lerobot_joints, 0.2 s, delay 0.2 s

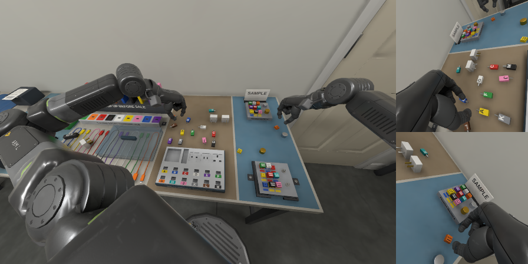R joints 92 12 -86 58 93 -54 -14, 638 24 69, -1 0 -100, 55 83 -1, 10, tips 15 28 124, 15 64 125, 6 43 74, -10 40 64, -21 39 59. L joints 118 103 -103 131 83 -62 14, 366 380 119, 0 -1 -100, -96 27 0, 10, tips 15 -29 124, 15 -65 125, 7 -43 74, -10 -40 66, -22 -39 60. Torso joints 219. Base. Head 37 46. Camera 112 52 500, 47 42 -78, 60 -80 -7
{"right_j1.pos": 91.6, "right_j2.pos": 12.5, "right_j3.pos": -86.0, "right_j4.pos": 57.9, "right_j5.pos": 92.9, "right_j6.pos": -54.0, "right_j7.pos": -13.8, "right_grip.pos": 10, "right_thumb_x.pos": 14.8, "right_thumb_y.pos": 28.4, "right_thumb_z.pos": 124.2, "right_index_x.pos": 15.2, "right_index_y.pos": 63.5, "right_index_z.pos": 125.2, "right_middle_x.pos": 6.2, "right_middle_y.pos": 42.9, "right_middle_z.pos": 73.8, "right_ring_x.pos": -9.8, "right_ring_y.pos": 39.8, "right_ring_z.pos": 64.3, "right_little_x.pos": -21.2, "right_little_y.pos": 39.2, "right_little_z.pos": 59.2, "left_j1.pos": 117.6, "left_j2.pos": 102.6, "left_j3.pos": -103.5, "left_j4.pos": 130.6, "left_j5.pos": 82.6, "left_j6.pos": -62.0, "left_j7.pos": 14.5, "left_grip.pos": 10, "left_thumb_x.pos": 15.0, "left_thumb_y.pos": -29.3, "left_thumb_z.pos": 124.0, "left_index_x.pos": 15.2, "left_index_y.pos": -64.5, "left_index_z.pos": 125.0, "left_middle_x.pos": 6.7, "left_middle_y.pos": -43.4, "left_middle_z.pos": 73.7, "left_ring_x.pos": -10.1, "left_ring_y.pos": -40.2, "left_ring_z.pos": 66.3, "left_little_x.pos": -21.7, "left_little_y.pos": -39.0, "left_little_z.pos": 59.8, "t1.pos": 219.2, "forward.pos": 0.0, "left.pos": 0.0, "turn_left.pos": 0.0, "pan.pos": 37.3, "tilt.pos": 45.8}

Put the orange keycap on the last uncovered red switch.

{"right_j1.pos": 89.8, "right_j2.pos": 10.4, "right_j3.pos": -85.3, "right_j4.pos": 54.2, "right_j5.pos": 93.2, "right_j6.pos": -53.2, "right_j7.pos": -17.4, "right_grip.pos": 11, "right_thumb_x.pos": 14.6, "right_thumb_y.pos": 28.7, "right_thumb_z.pos": 124.3, "right_index_x.pos": 14.9, "right_index_y.pos": 63.9, "right_index_z.pos": 125.2, "right_middle_x.pos": 6.2, "right_middle_y.pos": 42.7, "right_middle_z.pos": 74.0, "right_ring_x.pos": -9.8, "right_ring_y.pos": 39.9, "right_ring_z.pos": 66.3, "right_little_x.pos": -21.0, "right_little_y.pos": 39.3, "right_little_z.pos": 59.7, "left_j1.pos": 118.6, "left_j2.pos": 107.7, "left_j3.pos": -102.2, "left_j4.pos": 127.3, "left_j5.pos": 71.0, "left_j6.pos": -69.5, "left_j7.pos": 32.7, "left_grip.pos": 10, "left_thumb_x.pos": 14.8, "left_thumb_y.pos": -29.2, "left_thumb_z.pos": 124.0, "left_index_x.pos": 15.1, "left_index_y.pos": -64.3, "left_index_z.pos": 124.9, "left_middle_x.pos": 6.6, "left_middle_y.pos": -43.6, "left_middle_z.pos": 73.4, "left_ring_x.pos": -10.2, "left_ring_y.pos": -40.2, "left_ring_z.pos": 65.7, "left_little_x.pos": -21.6, "left_little_y.pos": -38.9, "left_little_z.pos": 59.8, "t1.pos": 220.1, "forward.pos": -0.1, "left.pos": 0.1, "turn_left.pos": 0.0, "pan.pos": 37.2, "tilt.pos": 45.8}
